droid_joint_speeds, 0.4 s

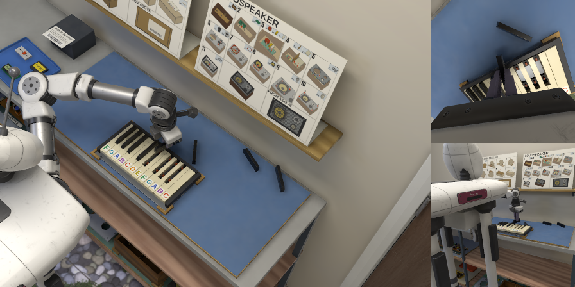R joints -58 110 72 119 73 95 -48, 655 -33 87, 15 6 -99, -28 -95 -10, 9. Torso joints 446. Base. Camera -78 -715 1480, 48 33 -81, 65 -76 7

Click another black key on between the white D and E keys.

[-0.30, -0.04, -0.10, 0.27, -0.17, -0.10, -0.58, 1.00, 0.000, 0.000, 0.000, 0.000]
